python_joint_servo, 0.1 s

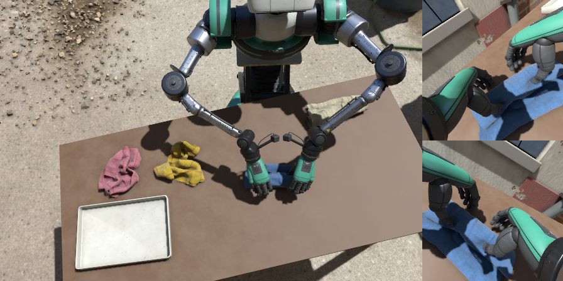R joints 84 38 -93 95 45 -44 68, 594 -39 838, 5 24 -97, 98 19 10, 51, tips 15 14 124, 21 79 125, 4 80 125, -13 79 121, -28 82 109. L joints 106 36 -120 97 47 -33 86, 591 56 839, 6 -24 -97, -98 16 -10, 51, tips 15 -13 124, 21 -80 125, 4 -80 125, -13 -80 122, -27 -82 109. Torso joints 227. Base. Camera 1014 -164 2154, -42 -7 -91, 0 100 -7
right.servo_j([1.466, 0.666, -1.625, 1.658, 0.789, -0.774, 1.179])
right.gripper.move(0.051)
right.move_thumb(0.015, 0.014, 0.124)
right.move_index(0.021, 0.079, 0.125)
right.move_middle(0.004, 0.080, 0.125)
right.move_ring(-0.013, 0.079, 0.121)
right.move_little(-0.028, 0.082, 0.109)
left.servo_j([1.842, 0.621, -2.102, 1.691, 0.822, -0.583, 1.500])
left.gripper.move(0.051)
left.move_thumb(0.015, -0.013, 0.124)
left.move_index(0.021, -0.080, 0.125)
left.move_middle(0.004, -0.080, 0.125)
left.move_ring(-0.013, -0.080, 0.122)
left.move_little(-0.027, -0.082, 0.109)
torso.move(0.227)
base.move(0.000, 0.000, 0.000)

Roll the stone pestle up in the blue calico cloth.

right.servo_j([1.467, 0.660, -1.616, 1.643, 0.760, -0.763, 1.182])
right.gripper.move(0.050)
left.servo_j([1.834, 0.621, -2.085, 1.679, 0.778, -0.590, 1.521])
left.move_thumb(0.015, -0.014, 0.124)
